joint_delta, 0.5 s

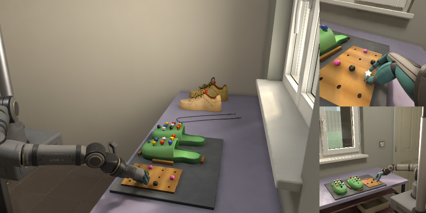R joints 61 97 83 88 -90 34 40, 617 12 33, 5 57 -82, 100 -7 0, 11, tips 13 22 105, 13 55 105, 6 36 62. Torso joints 559. Base. Camera 919 -798 617, -26 91 -33, 96 27 -1

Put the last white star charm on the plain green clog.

R500500498501498499502489t499507500i500493500m500500500 B500500500
